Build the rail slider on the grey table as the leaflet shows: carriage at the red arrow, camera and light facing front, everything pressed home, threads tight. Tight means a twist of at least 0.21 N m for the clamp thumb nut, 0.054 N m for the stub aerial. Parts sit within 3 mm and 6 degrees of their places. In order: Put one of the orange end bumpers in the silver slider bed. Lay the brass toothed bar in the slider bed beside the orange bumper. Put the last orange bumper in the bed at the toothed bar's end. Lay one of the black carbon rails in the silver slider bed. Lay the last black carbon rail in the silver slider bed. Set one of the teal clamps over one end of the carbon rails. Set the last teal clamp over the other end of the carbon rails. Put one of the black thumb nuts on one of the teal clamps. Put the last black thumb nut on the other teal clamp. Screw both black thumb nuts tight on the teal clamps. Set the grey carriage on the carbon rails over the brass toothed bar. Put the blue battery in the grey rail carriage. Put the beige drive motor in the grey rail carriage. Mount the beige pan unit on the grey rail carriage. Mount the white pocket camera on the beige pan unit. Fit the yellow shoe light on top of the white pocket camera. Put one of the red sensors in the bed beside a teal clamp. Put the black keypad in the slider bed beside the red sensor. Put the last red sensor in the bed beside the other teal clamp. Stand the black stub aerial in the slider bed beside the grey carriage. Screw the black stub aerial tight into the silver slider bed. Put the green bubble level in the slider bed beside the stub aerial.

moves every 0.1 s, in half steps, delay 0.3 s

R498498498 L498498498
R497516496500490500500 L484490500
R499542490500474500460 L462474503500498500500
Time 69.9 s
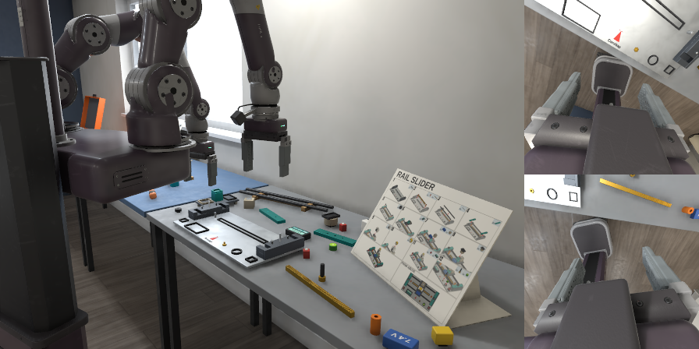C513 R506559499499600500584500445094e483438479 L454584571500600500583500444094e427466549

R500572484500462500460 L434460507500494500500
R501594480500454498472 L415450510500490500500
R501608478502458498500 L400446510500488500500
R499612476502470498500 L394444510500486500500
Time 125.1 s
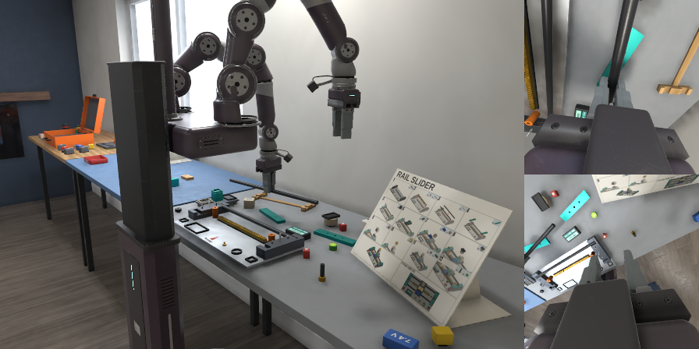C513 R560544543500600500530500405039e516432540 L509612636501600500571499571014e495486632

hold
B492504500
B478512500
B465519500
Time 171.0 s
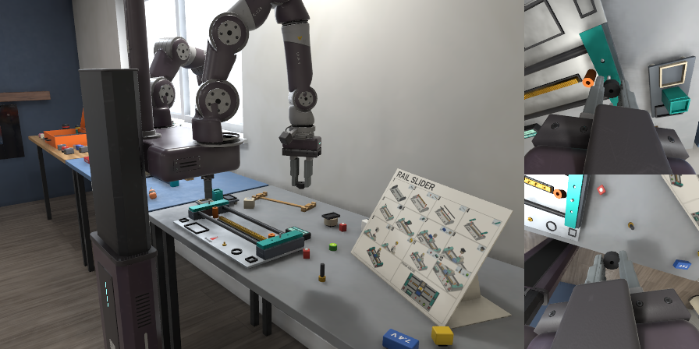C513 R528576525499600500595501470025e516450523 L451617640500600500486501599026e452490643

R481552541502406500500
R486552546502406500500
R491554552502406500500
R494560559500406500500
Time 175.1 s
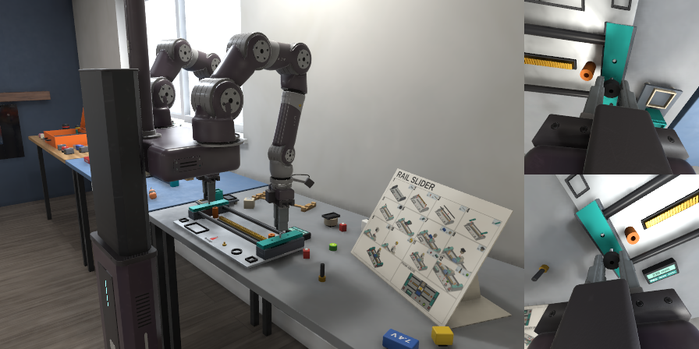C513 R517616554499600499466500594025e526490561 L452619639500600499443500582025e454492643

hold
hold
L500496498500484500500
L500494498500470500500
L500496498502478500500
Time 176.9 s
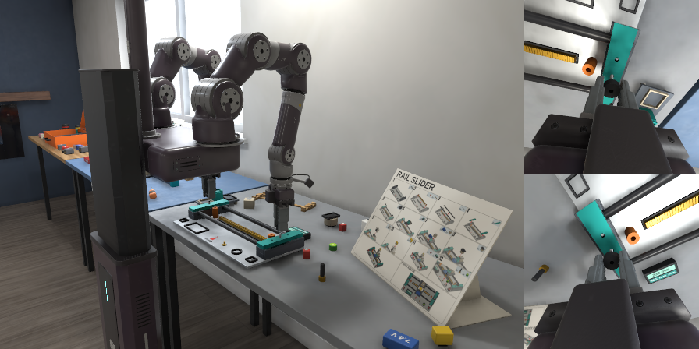C513 R517616554499600499466500594025e526490561 L452617639501600500434500575025e454489642

R498502498 L498504498500500502500
R498504498 L498508498
R497504496500504500500 L498508498500504502500
R497504496500514500500 L498506498500516500500
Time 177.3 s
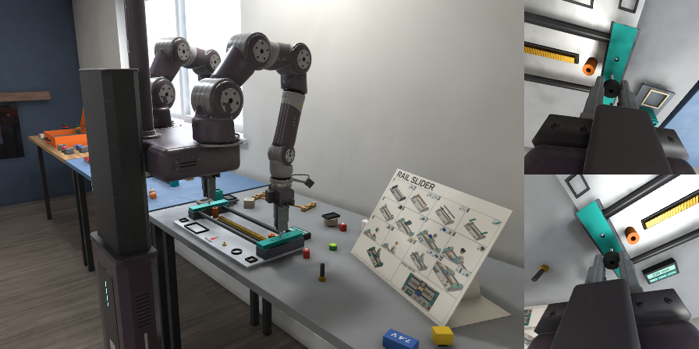C513 R517617554499600499466500594025e526490561 L452617639500600500435500576025e454490642

R500506498500524500500 L498506498500524500500
R500506498500528500500 L500506498500528500500
R500504498500528500500 L500504498500528500500
R498504498500528500500 L500504498500528500500
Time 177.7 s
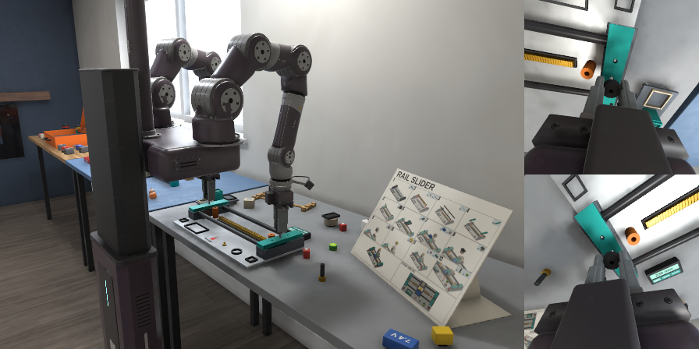C513 R517618553499600499473500596025e526491561 L452619639500600500441500581025e454491642

R498506498500528500500 L497506496500528500500
R500508498500528500500 L500508498500528500500
R500510500502522500500 L500510498500522500500
R500508500502512500500 L500508500502512500500
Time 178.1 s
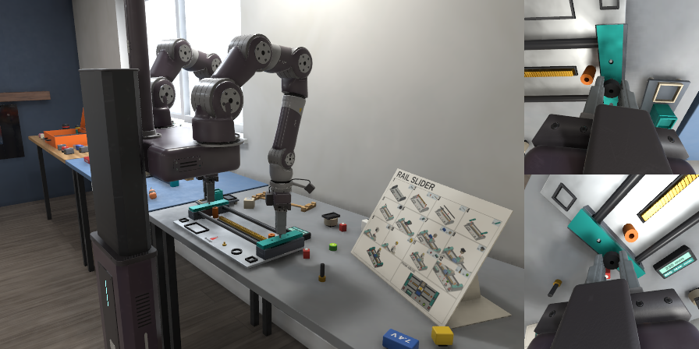C513 R517619553498600499494500600025e527492561 L452620639499600499459500591025e455493643

R500506498 L500506498
hold
hold
R500502498500544500500 L500500500500546500500
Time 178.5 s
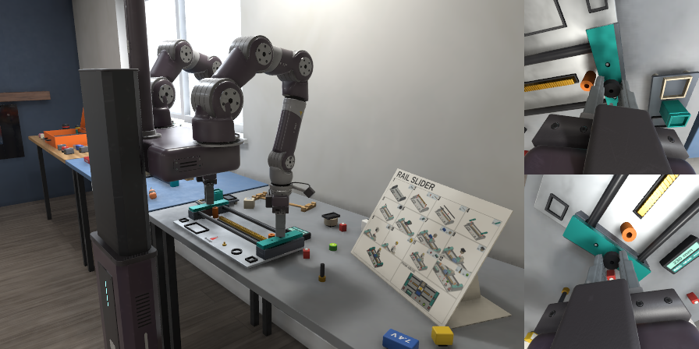C513 R517621553498600500507500600025e527495561 L452622639499600500472500596025e455495643

R500502498498590500500 L500500500500592500500
R500502498498608500500 L500500500500610500500
R500502498498608500500 L500500500500612500500
R500502498498608500500 L500500500500610500500
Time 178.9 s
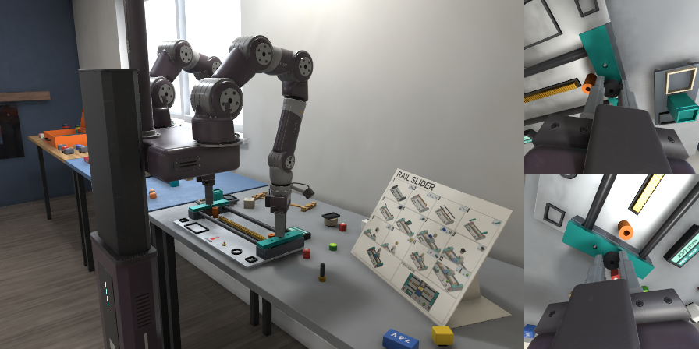C513 R517621553499600500529500596025e528495561 L452622639500600500494500600025e455495643

R500502500498610500500 L500500500500612500500
R500502500498610502500 L500500500500612500500
R500502500498610502500 L500500500500612500500
R500502500498610502500 L500500500500612500500
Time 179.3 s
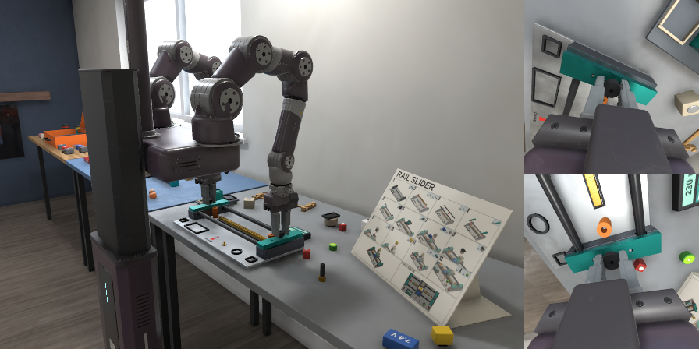C513 R517621553499600501593500537025e527495562 L452622638500600500576500565025e455495643

R500502500498610502500 L500500500500612500500
R500502500498608502500 L500500500500612500500
R500502500498608502500 L500500500500612500500
R502502500500610502500 L500500500500612500500
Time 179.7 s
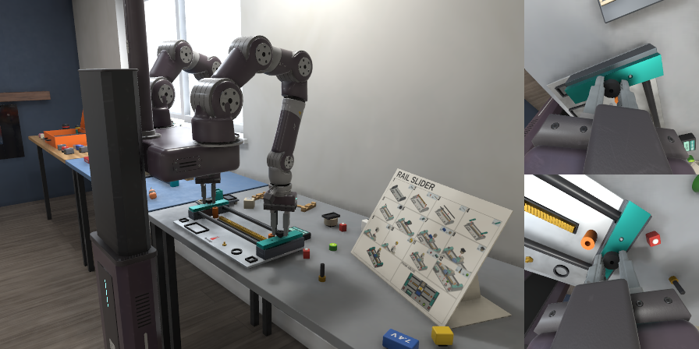C513 R516621553499600500594501467025e527495562 L452622638500600500600500497025e455495644

R502502500500610502500 L500500500500610500500
R502502500500610500500 L500500500500610500500
R502502500500608500500 L500500500502612500500
R502502498498608500500 L502500500502612500500
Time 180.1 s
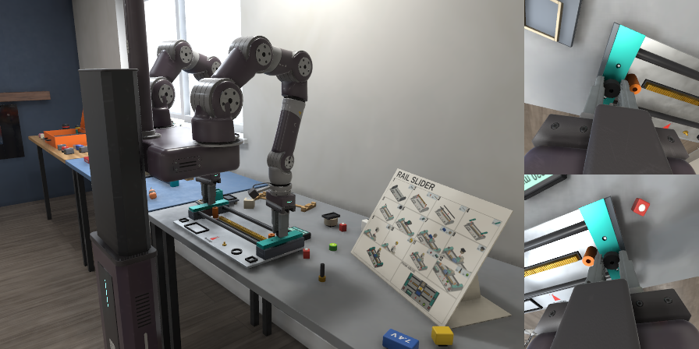C513 R516621553499600500541500409025e527495562 L451623638500600499565500424025e455495644

R502502498498610500500 L502500500500610500500
R502502498498610500500 L502500500500610500500
R502502498498610502500e505504503 L502500500502612500500
R502502498498610502500 L502500500502612500500
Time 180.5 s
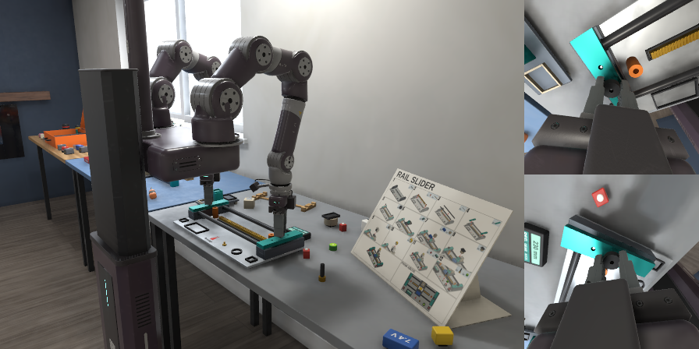C513 R516621553499600500463500407025e527495562 L451623639500600499488499401025e455495643

R502502498498608500500 L502500500500610500500
R502502498498610500500 L500500500500610500500
R500502498498610500500 L500500500502612500500
R500502498498610502500 L500500500502612500500
